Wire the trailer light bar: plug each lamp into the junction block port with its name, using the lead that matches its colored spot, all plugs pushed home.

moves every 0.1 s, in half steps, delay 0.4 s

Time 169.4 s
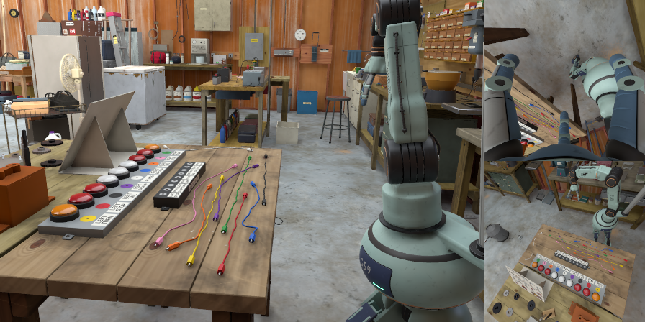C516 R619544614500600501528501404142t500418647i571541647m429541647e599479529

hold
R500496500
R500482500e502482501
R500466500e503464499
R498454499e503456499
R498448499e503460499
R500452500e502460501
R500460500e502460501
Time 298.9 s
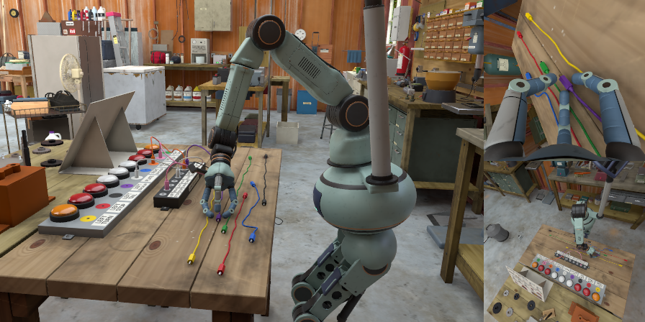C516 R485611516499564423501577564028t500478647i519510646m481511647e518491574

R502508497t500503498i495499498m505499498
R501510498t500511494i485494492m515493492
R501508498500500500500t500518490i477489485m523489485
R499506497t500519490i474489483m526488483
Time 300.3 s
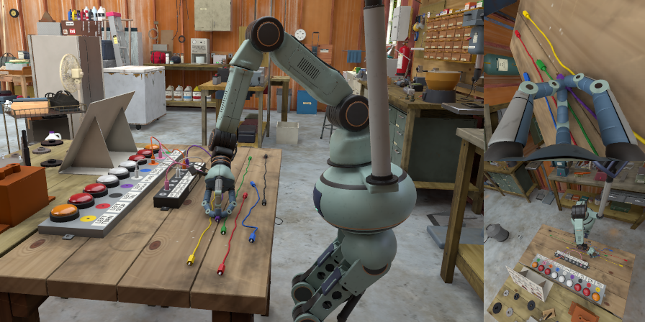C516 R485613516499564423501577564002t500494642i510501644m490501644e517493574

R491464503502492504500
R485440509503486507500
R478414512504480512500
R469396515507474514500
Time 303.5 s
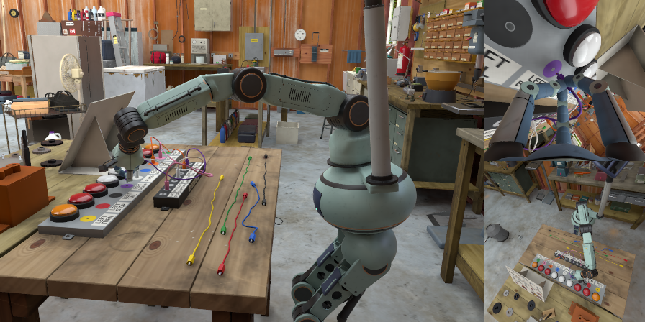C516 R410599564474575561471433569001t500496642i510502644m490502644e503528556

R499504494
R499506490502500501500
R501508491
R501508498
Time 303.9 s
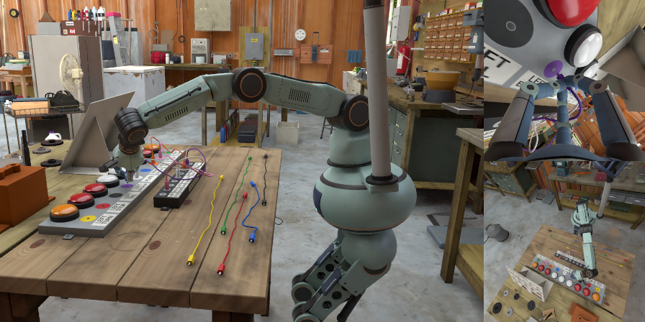C516 R410600564474575561471433569001t500496642i510502644m490502644e503528556

R500510500
R500510500
R500512500
R500516500
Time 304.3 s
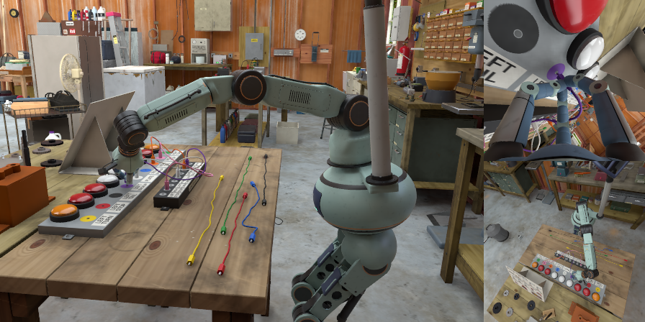C516 R410601563474574562471433568001t500496642i510502644m490502644e503530555

R500518500
R500520500t500517488m532485472
R499522502
R499522502
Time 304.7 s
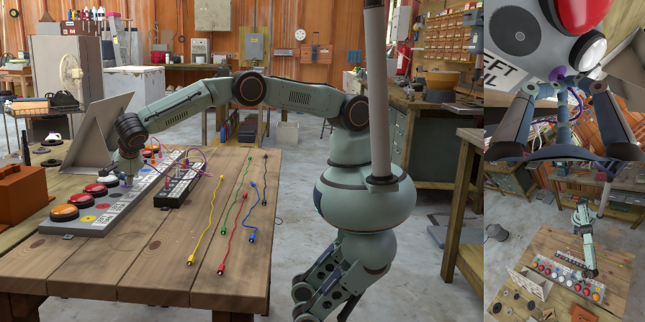C516 R410603562473574562471433568000t500497641i510502645m490502644e503531555

hold
hold
hold
R500506500t500510492i471486475m529485475
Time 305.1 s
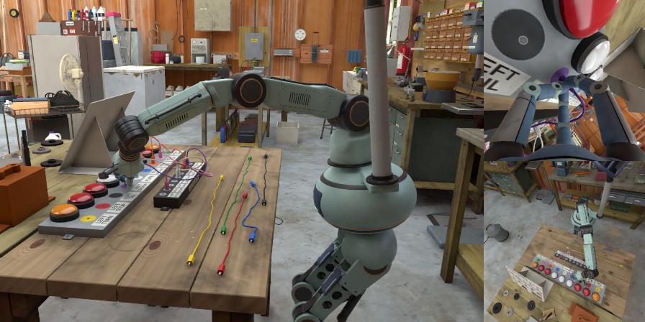C516 R410605562473574562471432568000t500500639i510504645m490504645e503532554

R500502500t500498500i484493489m516493489
Rt500483506i502503499m498503499
Rt500479507i509508502m491508502
Ri510510502m490509502
R498496499i510509503m490509503
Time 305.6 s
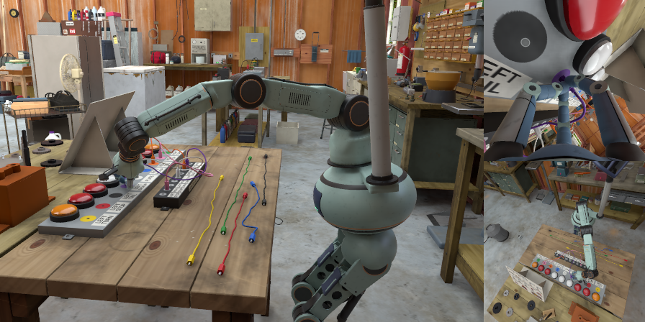C516 R410605562474574562471433568000t500499639i510503645m490503645e503532554

R502492494t500492503i504503501m496503501
R505486489t500493502i500499500
R508478484t500494502m501499500
R510470478t500499501i499499500m501499500
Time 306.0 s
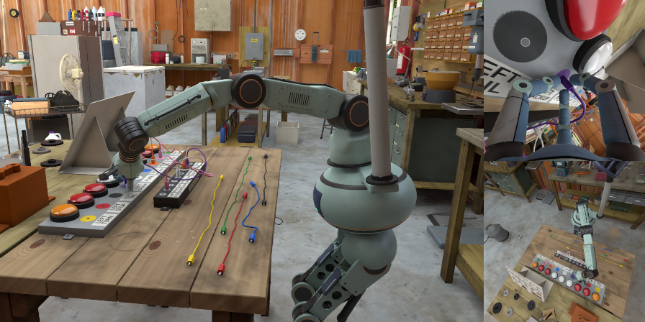C516 R410605562474574562471433568025t500483645i519512646m481511646e503532554

R514462471498500499500t500501500m501499500
R516454465494498498500t500502499
R526442460487498494500
R534432458479498489500
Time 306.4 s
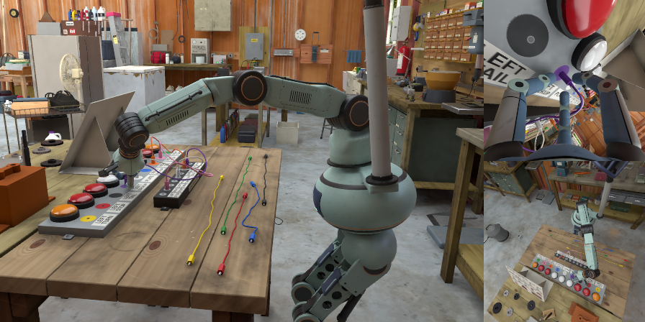C516 R411600559474574562471433568031t500476647i520511647m480512647e504529553

R540436464469496485500
R546448473461492479500
R553470477456492476500
R560484474453492474500
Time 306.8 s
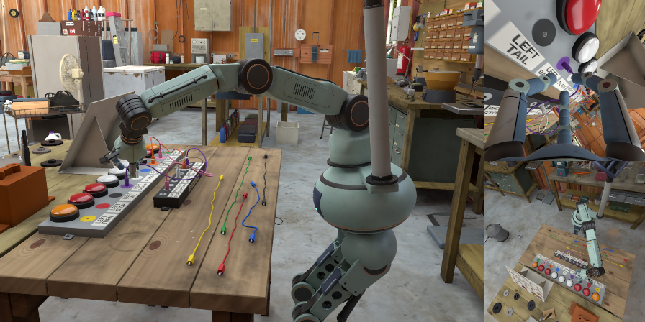C516 R416590551475579556468439572029t500478647i520511647m481511647e507522552

R562496474453492474500
R566504471451494476500
R568510473450498477500
R570512474450500477500
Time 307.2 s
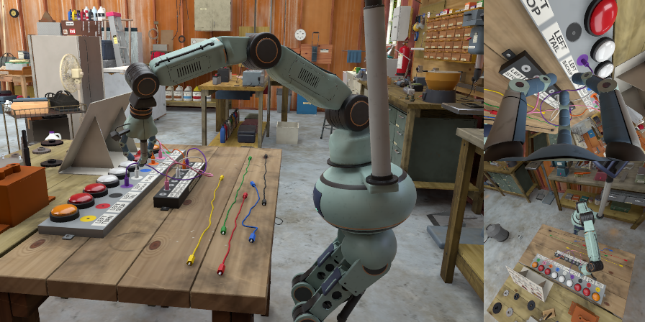C516 R429580543488596525455472585029t500478646i520511647m481511647e514501560

R571512472449504479500
R572514470449508479500
R573514469452514483500
R576516468453518484500
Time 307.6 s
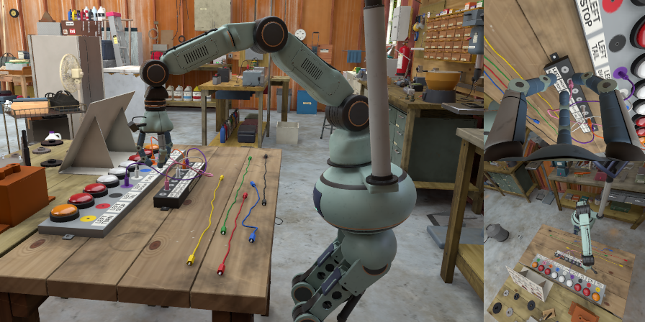C516 R442582536501600493451506587029t500478646i520511647m481511647e518493566

R581520467453522484500
R582524462458526484500
R581532460463530483500
R579542459469530485500
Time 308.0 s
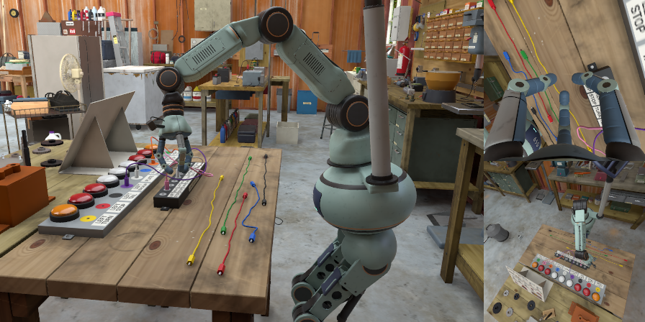C516 R460585527512588453462547580029t500478646i520511647m481511647e524484575

R572550459479528489500
R566556461487526491500
R549548472493520493500
R531532482496514495500
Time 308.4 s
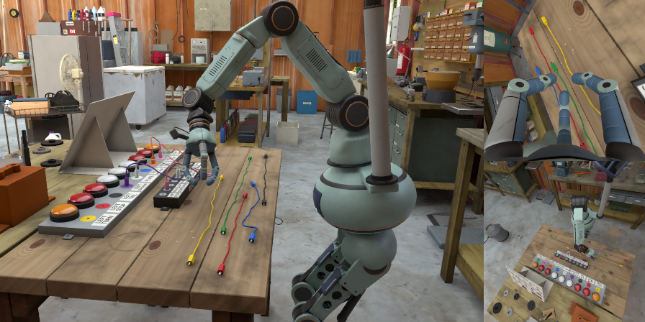C516 R478591517508570429485571568029t500478646i520511647m481511647e527481576

R514516490
R505506496
hold
hold
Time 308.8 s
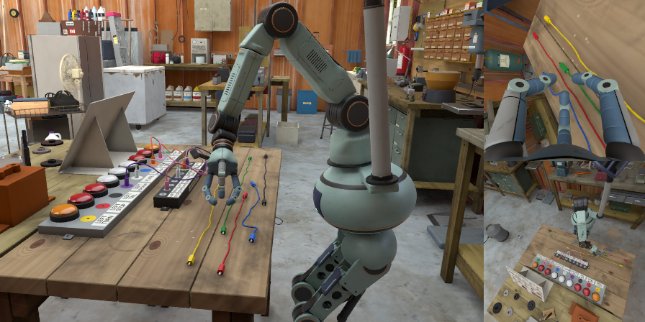C516 R489601510499564424499576564029t500478646i520511647m481511647e526483573

hold
R500504486
R500512471499500497500
R499522457
R501528451500502500500
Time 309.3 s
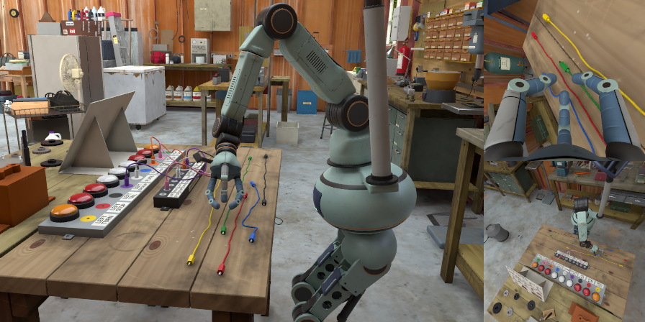C516 R489602510499564423500577564029t500478646i520511647m481511647e526484572

R500528460500502500500
R500524471
R500522481
R500518488
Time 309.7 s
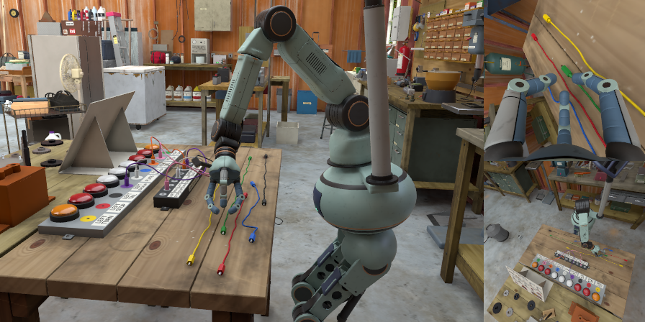C516 R489605502500564423501577564029t500478646i520511647m481511647e523488566

R500512496
R501508498
hold
hold
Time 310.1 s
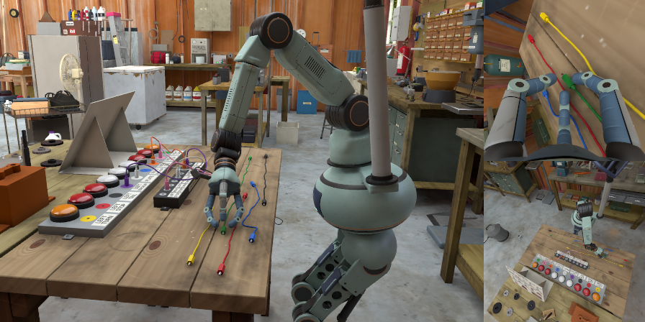C516 R489610496500564423501577564029t500478646i520511647m481511647e521492563

R501506498t500505500i495499500m504499500
R501508498
R501510498t500505500m504499500
Rt500505500i496500500m505500500
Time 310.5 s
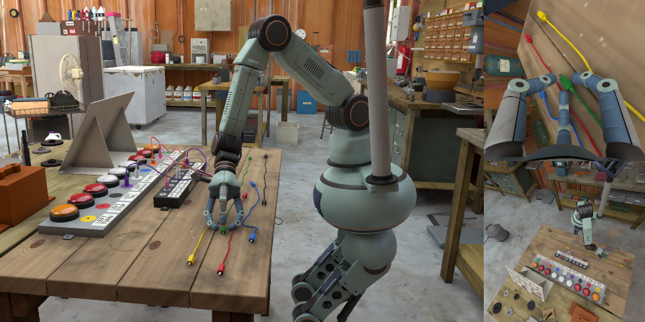C516 R489611496500564423501577564028t500478646i519509646m481510646e520492562

R498508499t500503499i495500499m505500499
R498510499t500512494i484494492m517494492
Rt500521488i474488482m527488482
Rt500519488i474488481m528489481
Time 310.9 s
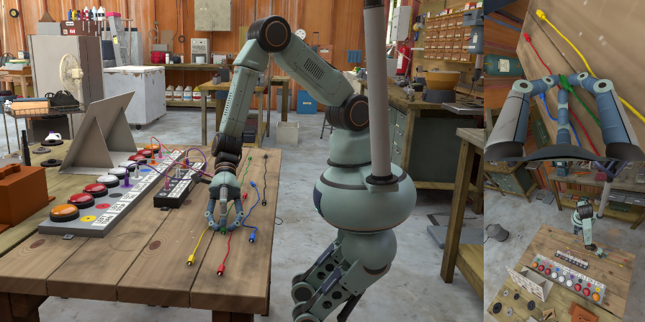C516 R490612496500564423501577564018t500483646i515506646m484506646e520493562

Rt500510495i482494489m520495489
Rt500508496i484495491m518496491
Rt500510494i481493488m520495488
R500506500t500510494
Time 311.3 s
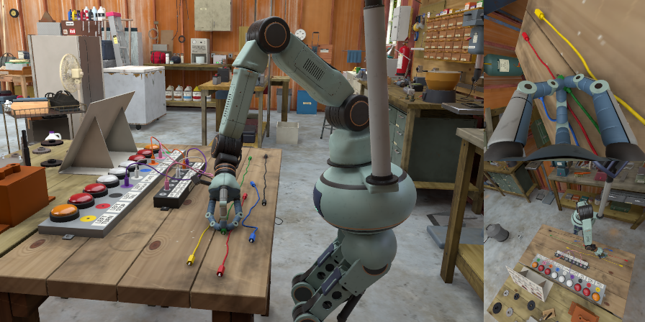C516 R489613496500564423501577564003t500493642i509501643m489500643e519494562

R500510500t500507497i485495492m516497492
Rt500507496m517497491
Rt500504498i489498495m512500495
R500500500t500500501i494501498m507503498
R498488503501498498500t500499502i496503500m505504500
R491468511500494500500t500499501i495502499m506503499
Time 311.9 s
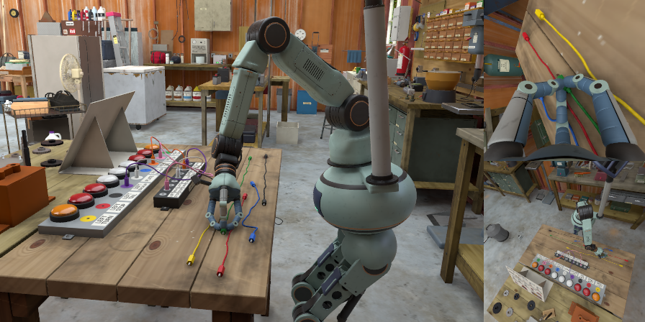C516 R489613496500564423501577564004t500492643i509501643m488500644e519494562

R485446519500492500500t500501500i494500498m507501498
R478424534501488498500t500502498i492498496m508499496
R472416544506484499500i491498496m509498496
R479450532t500503498i490497495m510497495
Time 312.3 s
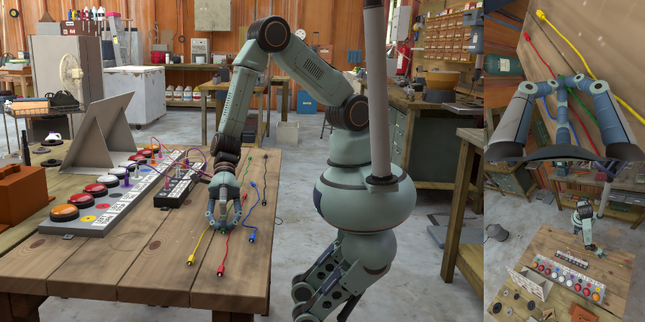C516 R489611497501564423501577564006t500491644i511503645m488503645e520493563

Ri489496495m511497495
R498500499t500503499i489496494m512497494
Rt500503499m512497494
Rt500498501i494500498m506500498
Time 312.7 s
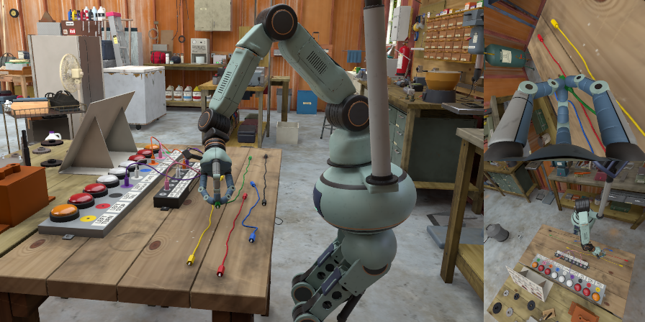C516 R484596504507566425495575565004t500493643i510503645m489503645e525485570

R499498502t500505497i486495491m515495491
R497496505503500499500t500506497i485494491m516495491
R491490513507500500500t500508496i483493490m518494490
R484478528513500501500t500508496i482493489m518494489
R477470542522500502500t500508495i481493488m519493488
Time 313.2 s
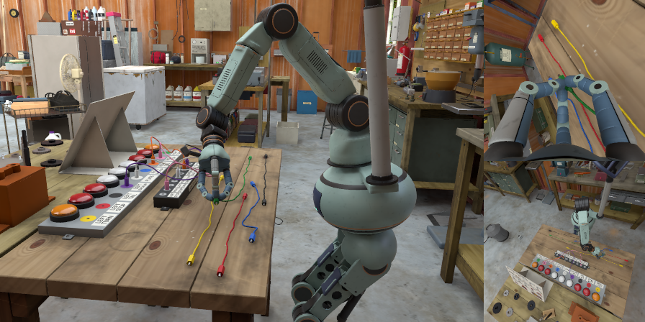C516 R484595505508566425495575566003t500493643i510503645m489503645e526484571

R469466556534500503500t500509495i480492488m520493488
R461466568541500503500i479491487m521492487
R458468573546500503500t500510494i478491486m522492486
R456472572548500503500t500511493i477491484m523491484
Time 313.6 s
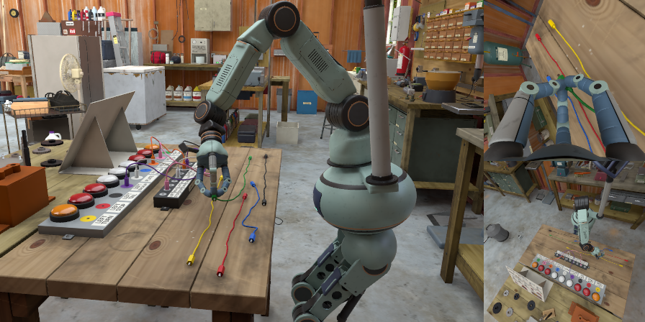C516 R482593508508570429495572570002t500495643i510502645m489502645e528481572

R453472572550500504500i476490483m524491484
R453476572552500505500t500512492i476490482m525490483
R457478570550500504500i475489481m525490482
R457478570550500504500t500513491i474489480m526490481
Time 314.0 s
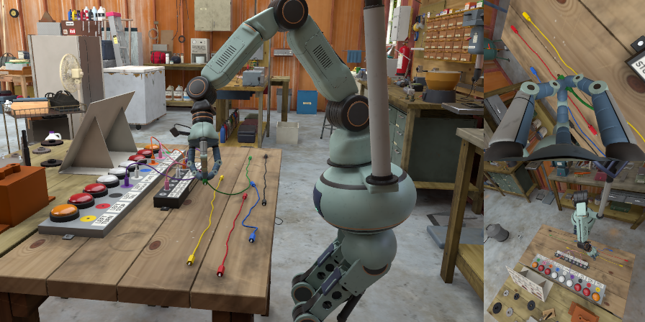C516 R473585525506589455493545589001t500495643i510502645m489502645e534476575

R456480567552500505500t500514491i473488480m527489480
R458484565552500505500t500514490i472488478m528489479
R456490567550500504500t500515490i472487477m529488478
R458504565549500505500t500516489i471487476m529488477
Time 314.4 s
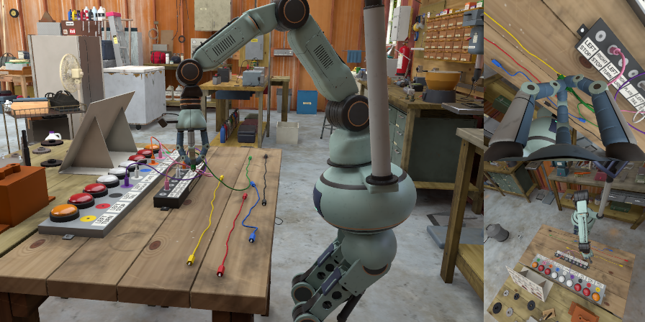C516 R463580542503599490493510599001t500495642i510502645m489502645e533477573

R461526560549498505500i470486475m530487476
R467550550549498505500t500517488i469486474m531487475
R477574532547500504500i469486473m531486473
R485582519540500504500t500518486i468485472m532486472
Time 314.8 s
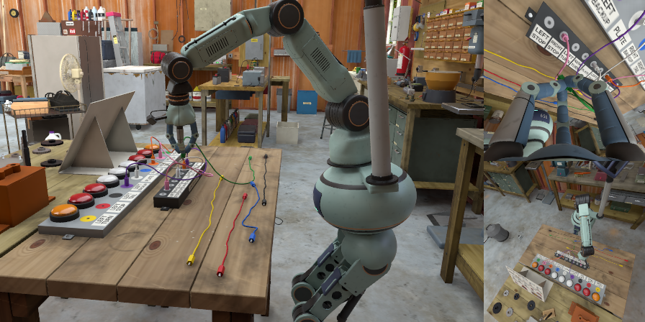C516 R454576558500596527494473596000t500496642i510502645m489502645e527483569

R492572509527498503500m533486472
R498550503516498501500t500519486i467485471
R501530503509500501500t500518487
R502516501m533485471
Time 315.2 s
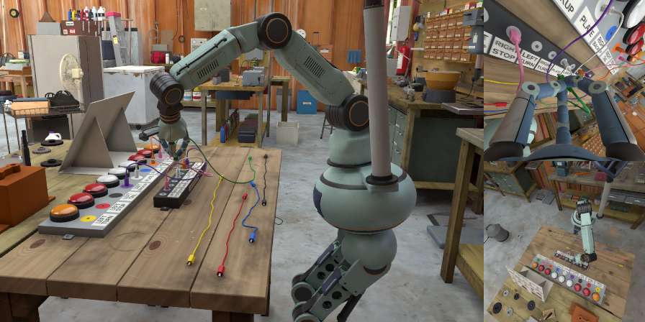C516 R447588569497581558495442581000t500496642i510502645m489502645e517497562

hold
R501504498
hold
R500502500
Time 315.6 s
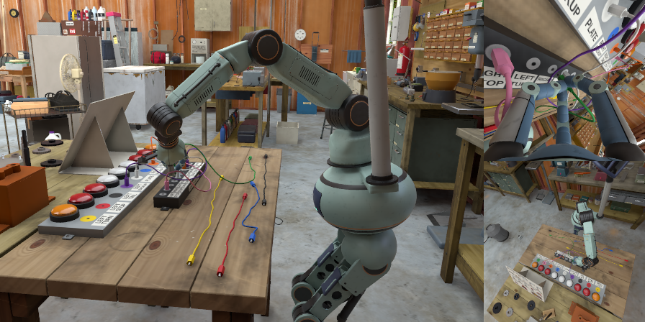C516 R446597570496575566496433575000t500497641i510502645m489502645e514502559

hold
hold
hold
R500504496502500497500
R500508493506500494500
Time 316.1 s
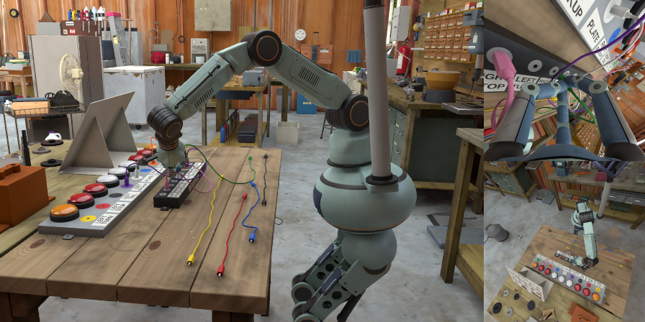C516 R446598570496575566496434575000t500497641i510502645m489502645e514503559

R499510494
R498510499
R499510502
R502512501
R500514500
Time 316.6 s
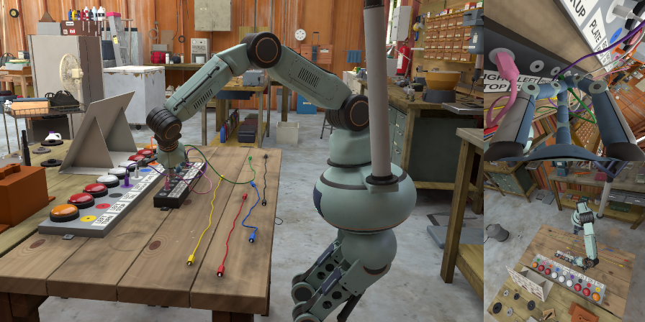C516 R446599569498573568494432573000t500497641i510502645m489502645e513505557

R500516500
R500518500
R499520502
R499520502
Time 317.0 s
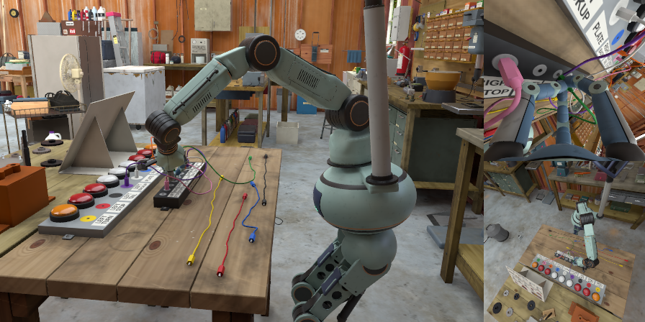C516 R446600569498573568494432573000t500497641i509503645m489502645e512506557

R499520502
hold
hold
hold
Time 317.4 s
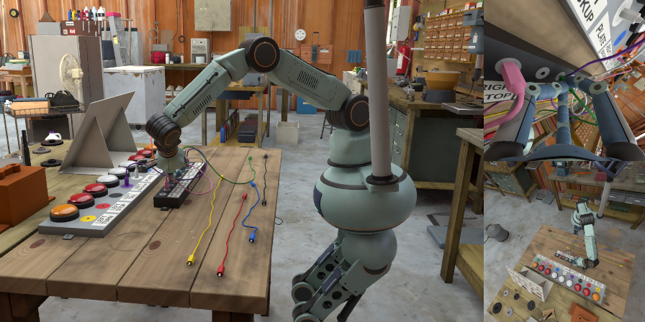C516 R446602569498573568494432573000t500500639i509505645m489503645e511508557

R499508502t500513490i468482471
R502504501t500506496i476486481m526489481
R502502501t500490504i494497495m508499495
Rt500480507i508505501m494508501
R500502500t500478507i511507502m491509502
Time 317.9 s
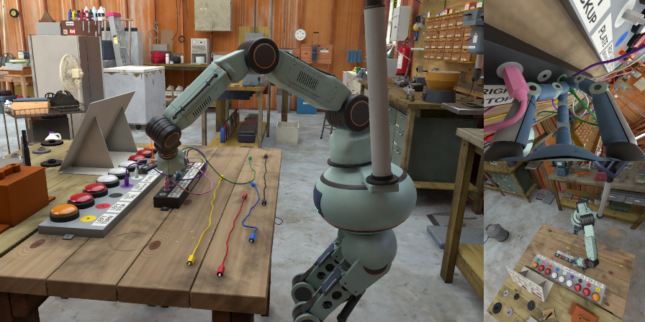C516 R446603569498573568494432573000t500500639i509505645m489503645e511508557

R499500497t500480505i511509502m490511502
R500494493t500485504i508506502
R499488487t500485504i502502501m498502500
R500478478t500486504i499499500
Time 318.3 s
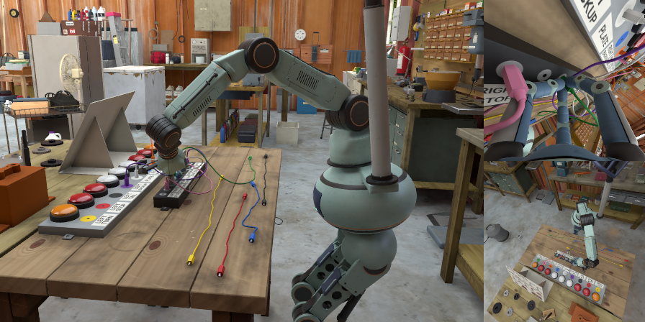C516 R446603569498573568494432573014t500486644i514507645m486507646e512507557

R500468471m501498500
R498460466499498497500t500495501m501499500
R502452463502496494500t500501500
R506426468502490489500t500503499
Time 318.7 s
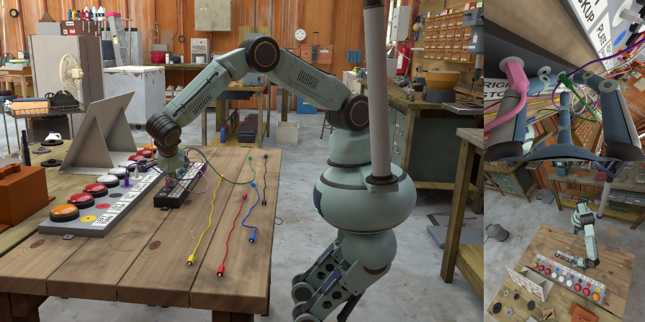C516 R446600567498573568494432573034t500473647i520512647m480512647e512506556

R509400475501480479500t500505499
R513392494502472471500t500506499
R516398515502466463500t500506499
R520408535503460459500t500505499
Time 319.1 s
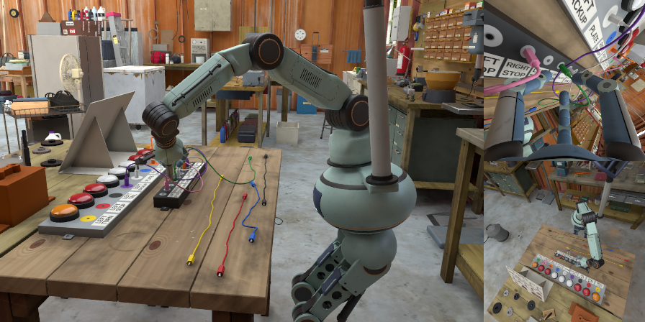C516 R447591560498573569490432572034t500469648i519511647m481511646e514505554

R528418552505458456500
R539438568503458454500
R549462579503458454500
R553484587503458454500
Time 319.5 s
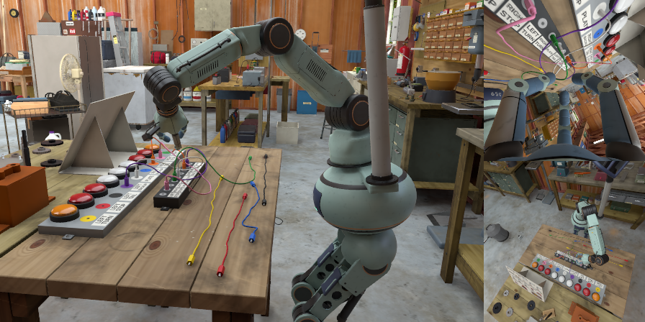C516 R451565562499572569452439563029t500477647i519511647m481511646e523491558

R554500590502458453500
R554510590502458453500
R554514590503458452500
R553520587502458453500
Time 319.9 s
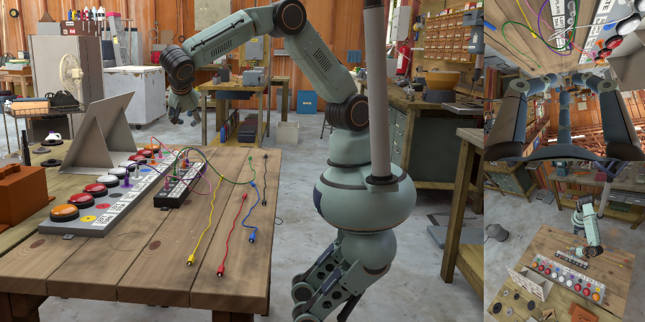C516 R461556579500571571417461540029t500478647i519511647m481511646e533478568

R554526585502458453500
R554530585502460453500
R553530584502460453500
R553532584502460453500
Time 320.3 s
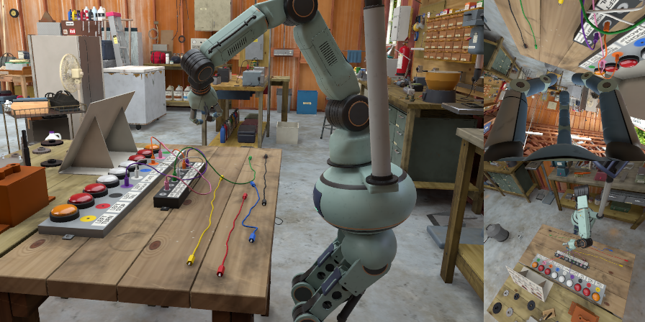C516 R472558596502570572401489513029t500478647i519511647m481511646e540472575

R553532584502460453500
R553534584500460452500
R553536584500460452500
R549542579500460452500
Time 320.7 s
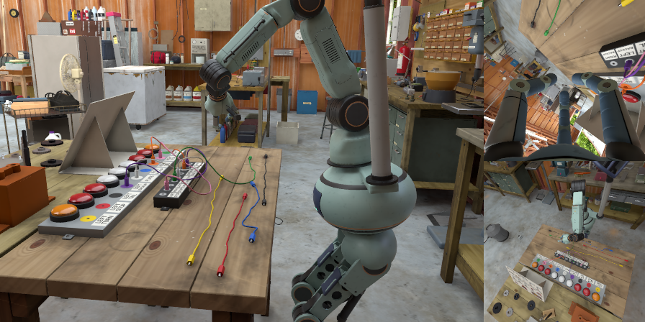C516 R485566617503568573407528478029t500478647i519511647m481511646e548467583

R546552575500460452500
R541564569500462452500
R534574565500462452500
R528580556499464457500
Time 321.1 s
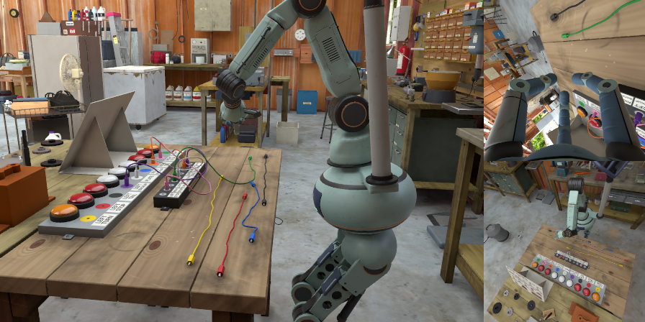C516 R497575636505566575434558452029t500478647i519511647m481511646e550466589

R525582550499468461500
R519566536500476471500
R511544524500484481500
R507522512501492491500
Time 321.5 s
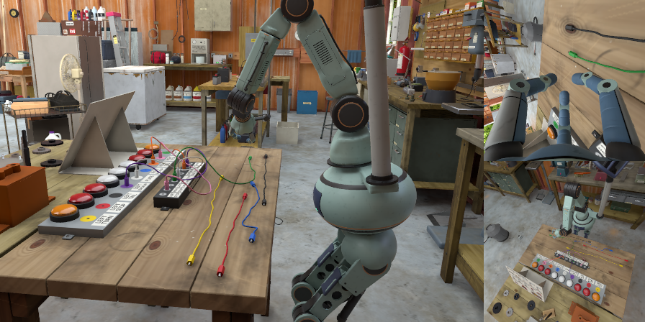C516 R505588649506565576470573439029t500478647i519511647m481511646e543470593

hold
R500500500
hold
hold
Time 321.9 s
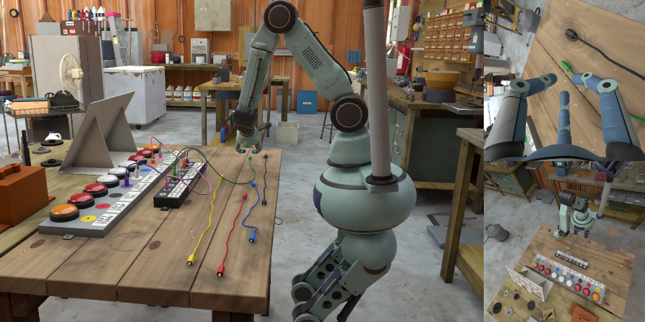C516 R509601656507564576495577436029t500478647i519511647m481511646e532478599

R500506514
R503514528
R504524541
R504530548
R502530542499500502500
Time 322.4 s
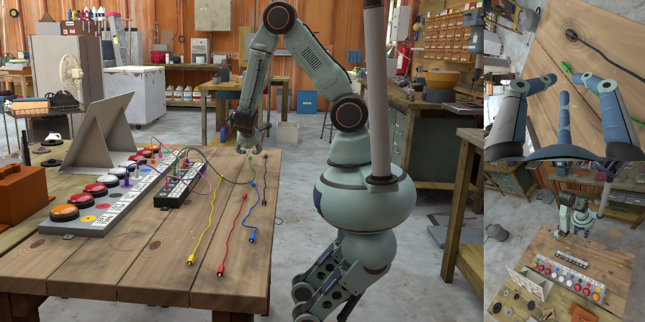C516 R509601657507564577495577436029t500478647i519511647m481511646e530479600

R503526528
R502522516
R501518510
R501514506
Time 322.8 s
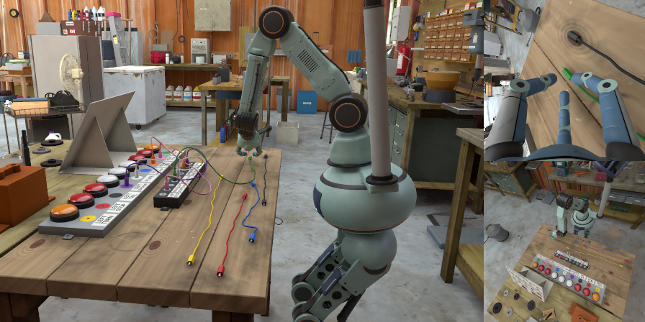C516 R510606666507564576495577436029t500478647i519511647m481511646e527484607

R501508503
R500504500
hold
Ri500502501
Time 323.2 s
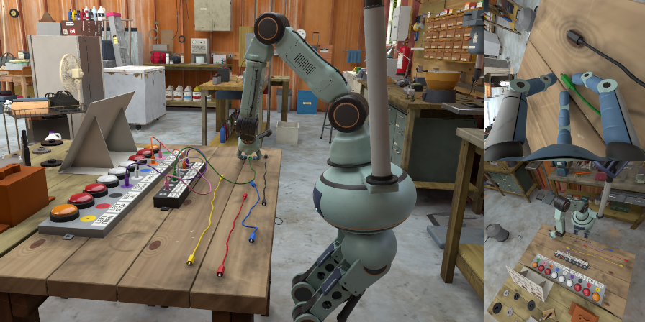C516 R510611670507564576494576436029t500478647i519511647m481511646e525487610

Rm500502501
Rt500505500i496500501m504499501
R501506503i496499500
R501510503t500505500i495499500m505498500
R501510503t500503499i496500499m504499499
R500510500t500512494i485494492m515494492
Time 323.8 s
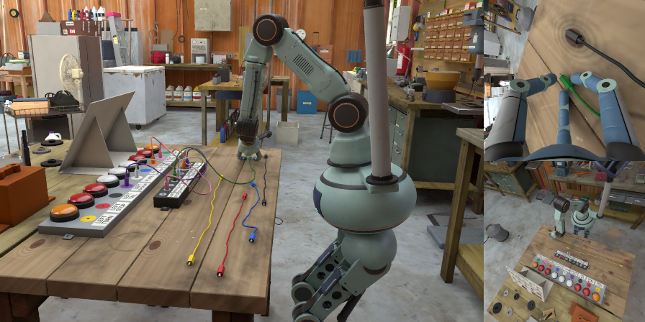C516 R510612670506564576494577436027t500478647i519509646m481510646e524487610

R500510500t500521489i475489484m525489484
R499508502t500521487i472488480m528488480
R499506502t500514492i477492485m524492485
Rt500512493i480495488m520495488
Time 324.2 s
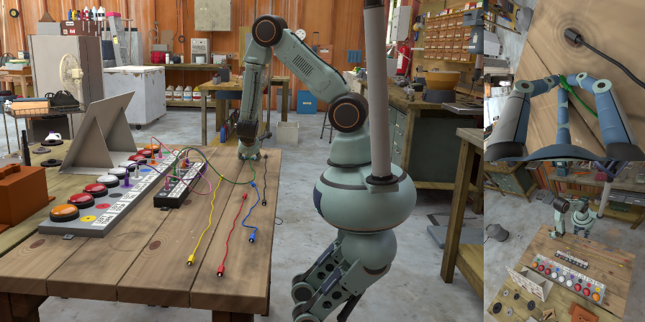C516 R510613670506564576494577436011t500486645i513503644m487503645e523488611

Rt500510494i481496489m519496489
Rt500510495i482497490m518497490
Rt500512493i479495487m521495487
R500508500t500519487i471490478m529490478
R500510500t500520486i470490477m530490476
Rt500521486
hold
R497502501
R494490501499504502500
